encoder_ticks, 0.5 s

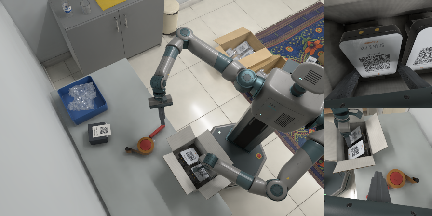R joints 74 101 -75 114 -67 61 -37, 459 -520 256, 38 40 -83, 71 -70 -1, 0. L joints 73 -7 -95 80 -102 86 64, 494 -170 30, -8 4 -100, -41 -91 0, 103. Torso joints 795. Base. Camera 982 -238 1624, -39 -22 -89, -55 83 4
2893,3199,1195,3347,1282,2739,1622,0,2879,1972,962,2964,889,3026,2777,103,795,0,0,2048

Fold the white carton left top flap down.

2892,3218,1191,3339,1316,2757,1556,0,2879,1972,962,2962,890,3027,2776,102,795,0,0,2048
